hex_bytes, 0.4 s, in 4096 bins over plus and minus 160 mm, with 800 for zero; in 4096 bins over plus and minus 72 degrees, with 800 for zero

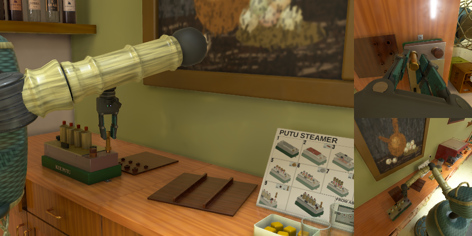R -274 356 1527, 0 100 -1, -91 -1 -41, 27. Base. Camera 536, 0 19 98, 100 -1 0

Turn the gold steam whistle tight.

7FF8018067F87FDB7BE4C800800800
